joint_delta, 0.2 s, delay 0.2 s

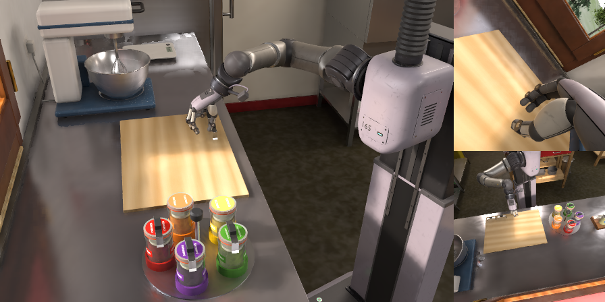R joints 145 104 44 130 -122 -78 50, 417 -337 977, 1 1 -100, 94 -34 1, 22, tips 13 22 105, 20 57 105, 5 57 105, -8 34 55. Torso joints 768. Base. Camera 964 689 1658, -44 -72 -55, -85 52 0

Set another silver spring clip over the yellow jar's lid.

R434737673492522464228501t500500500i500500500m500500500r499499499 B500500500
